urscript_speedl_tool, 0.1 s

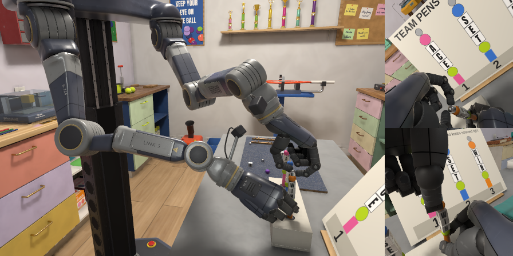R 217 334 492, 71 66 24, 43 -14 -89, 0, tips 15 36 124, 16 57 125, 7 45 64, -10 43 56, -22 42 51. L 219 255 498, 0 100 0, -97 0 25, 0, tips 10 -38 106, 26 -55 109, 6 -45 79, -10 -41 70, -22 -40 62. Base. Camera 412, 0 28 96, 100 2 0

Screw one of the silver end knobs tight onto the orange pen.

speedl(in_tool([0.000, 0.000, 0.000, 0.00, 0.00, 0.00]), a=5) # right
rq_move(255) # right
set_thumb([0.000, 0.000, 0.000]) # right
set_index([0.000, 0.000, 0.000]) # right
set_middle([0.000, 0.000, 0.000]) # right
set_ring([0.000, 0.000, 0.000]) # right
set_little([0.000, 0.000, 0.000]) # right
speedl(in_tool([-0.002, 0.000, 0.005, 0.00, 0.00, 0.00]), a=5) # left
rq_move(247) # left
set_thumb([-0.004, 0.011, 0.000]) # left
set_index([0.006, -0.010, -0.002]) # left
set_middle([0.000, 0.000, 0.000]) # left
set_ring([0.000, 0.000, 0.000]) # left
set_little([0.000, 0.000, 0.000]) # left
set_base([0.000, 0.000, 0.00])
